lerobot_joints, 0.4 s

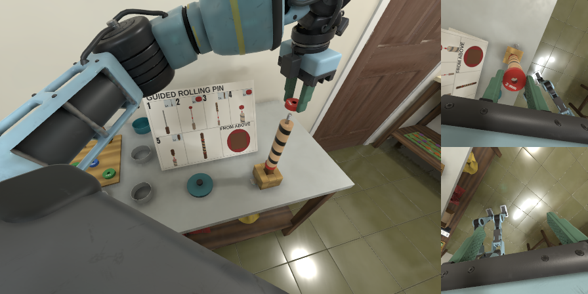R joints 23 125 24 118 130 -89 36, 355 -355 405, 0 0 -100, 0 -100 0, 110. L joints 125 10 -78 71 -87 99 -162, 570 18 348, 10 -10 -99, -69 -72 0, 38. Torso joints 425. Base. Head 25 48. Camera 176 33 572, 61 28 -74, 42 -91 0
{"right_j1.pos": 22.6, "right_j2.pos": 124.7, "right_j3.pos": 23.7, "right_j4.pos": 118.4, "right_j5.pos": 129.9, "right_j6.pos": -89.4, "right_j7.pos": 36.2, "right_grip.pos": 100, "left_j1.pos": 124.9, "left_j2.pos": 10.4, "left_j3.pos": -77.7, "left_j4.pos": 70.6, "left_j5.pos": -87.4, "left_j6.pos": 99.0, "left_j7.pos": -162.4, "left_grip.pos": 34, "t1.pos": 425.0, "forward.pos": 0.0, "left.pos": 0.0, "turn_left.pos": 0.0, "pan.pos": 24.9, "tilt.pos": 47.9}

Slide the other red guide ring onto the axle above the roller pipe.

{"right_j1.pos": 22.7, "right_j2.pos": 124.7, "right_j3.pos": 23.7, "right_j4.pos": 118.4, "right_j5.pos": 129.9, "right_j6.pos": -89.4, "right_j7.pos": 36.2, "right_grip.pos": 100, "left_j1.pos": 124.2, "left_j2.pos": 10.8, "left_j3.pos": -78.1, "left_j4.pos": 72.0, "left_j5.pos": -87.6, "left_j6.pos": 98.8, "left_j7.pos": -161.5, "left_grip.pos": 27, "t1.pos": 425.0, "forward.pos": -0.1, "left.pos": 0.2, "turn_left.pos": 0.0, "pan.pos": 24.9, "tilt.pos": 47.9}
